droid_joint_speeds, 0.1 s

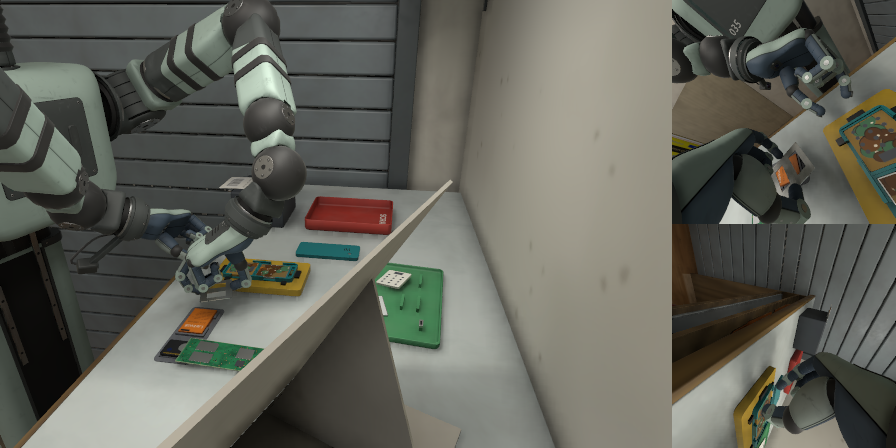R joints 119 5 48 141 -3 55 -119, 331 84 40, 74 21 -64, -28 96 -1, 13, tips 13 21 104, 13 57 105, 6 37 62, -8 33 55. L joints 121 10 42 94 14 -56 -129, 404 15 33, 1 -1 -100, 80 60 0, 24, tips 13 -14 91, 13 -65 92, 5 -38 53, -8 -37 47. Torso joints 671. Base. Camera 773 -390 376, -37 83 -41, 91 41 1

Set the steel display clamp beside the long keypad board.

[0.00, 0.00, 0.00, 0.00, 0.00, 0.00, 0.00, 0.84, 0.000, 0.000, 0.000, 0.000, 0.000, 0.000, 0.000, 0.000, 0.000, 0.000, 0.000, 0.000, -0.04, -0.64, -0.17, -0.42, -0.17, -0.48, -0.55, 0.88, 0.000, 0.000, 0.000, 0.000, 0.000, 0.000, 0.000, 0.000, 0.000, 0.000, 0.000, 0.000, 0.000, 0.000, 0.000, 0.00]
